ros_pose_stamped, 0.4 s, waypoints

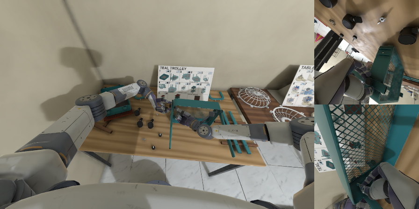R 556 -80 149, 53 81 26, 51 -6 -86, 0, tips 17 40 124, 17 54 126, 6 44 68, -10 42 60, -22 40 55. L 569 -35 159, -4 -100 0, 76 -3 65, 26, tips 15 -26 125, 24 -67 125, 6 -68 126, -10 -40 66, -22 -39 59. Base. Head 5 49. Camera 127 6 678, 65 5 -76, 8 -100 0
right_pose: {position: {x: 0.5557, y: -0.0797, z: 0.1491}, orientation: {x: -0.609, y: 0.033, z: -0.399, w: 0.685}}
right_gripper: {position: 0.0000}
right_thumb: {thumb_x: 0.0168, thumb_y: 0.0396, thumb_z: 0.1245}
right_index: {index_x: 0.0168, index_y: 0.0539, index_z: 0.1257}
right_middle: {middle_x: 0.0062, middle_y: 0.0438, middle_z: 0.0679}
right_ring: {ring_x: -0.0100, ring_y: 0.0415, ring_z: 0.0601}
right_little: {little_x: -0.0216, little_y: 0.0401, little_z: 0.0550}
left_pose: {position: {x: 0.5687, y: -0.0352, z: 0.1588}, orientation: {x: 0.648, y: 0.283, z: -0.309, w: 0.636}}
left_gripper: {position: 0.0263}
left_thumb: {thumb_x: 0.0150, thumb_y: -0.0261, thumb_z: 0.1247}
left_index: {index_x: 0.0239, index_y: -0.0672, index_z: 0.1253}
left_middle: {middle_x: 0.0062, middle_y: -0.0677, middle_z: 0.1257}
left_ring: {ring_x: -0.0102, ring_y: -0.0400, ring_z: 0.0659}
left_little: {little_x: -0.0217, little_y: -0.0391, little_z: 0.0591}
base: {forward: 0.0000, left: 0.0000, turn_left: 0.000}
head: {pan: 0.082, tilt: 0.859}

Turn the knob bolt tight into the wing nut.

right_pose: {position: {x: 0.5558, y: -0.0795, z: 0.1491}, orientation: {x: -0.609, y: 0.033, z: -0.399, w: 0.685}}
right_thumb: {thumb_x: 0.0177, thumb_y: 0.0464, thumb_z: 0.1223}
right_index: {index_x: 0.0176, index_y: 0.0467, index_z: 0.1233}
right_middle: {middle_x: 0.0062, middle_y: 0.0438, middle_z: 0.0675}
right_ring: {ring_x: -0.0102, ring_y: 0.0418, ring_z: 0.0603}
right_little: {little_x: -0.0212, little_y: 0.0401, little_z: 0.0551}
left_pose: {position: {x: 0.5687, y: -0.0351, z: 0.1578}, orientation: {x: 0.648, y: 0.283, z: -0.309, w: 0.636}}
left_gripper: {position: 0.0259}
left_thumb: {thumb_x: 0.0150, thumb_y: -0.0262, thumb_z: 0.1247}
left_index: {index_x: 0.0239, index_y: -0.0671, index_z: 0.1253}
left_middle: {middle_x: 0.0062, middle_y: -0.0671, middle_z: 0.1252}
left_ring: {ring_x: -0.0103, ring_y: -0.0399, ring_z: 0.0659}
left_little: {little_x: -0.0213, little_y: -0.0391, little_z: 0.0586}
head: {pan: 0.083, tilt: 0.859}
